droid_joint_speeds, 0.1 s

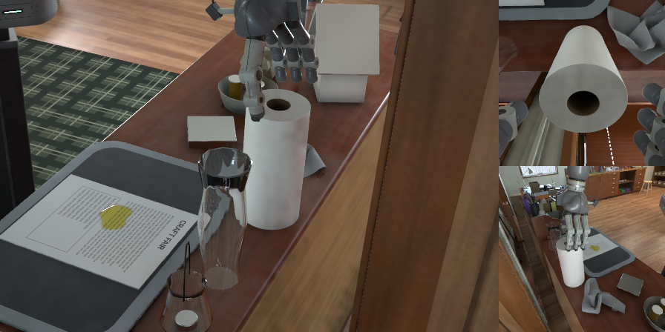R joints -38 39 6 80 -20 55 -100, 587 473 262, 19 17 -97, -66 75 0, 125, tips 0 -73 178, 30 74 179, 0 74 179, -30 74 179. Torso joints 839. Camera 1683 -25 916, -76 32 -56, 35 93 5

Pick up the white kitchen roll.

[0.00, 0.22, 0.01, 0.01, 0.02, -0.26, 0.12, 0.22, 0.000, 0.108, 0.010, 0.000, -0.054, 0.006, 0.000, -0.054, 0.006, 0.000, -0.054, 0.006, 0.000]
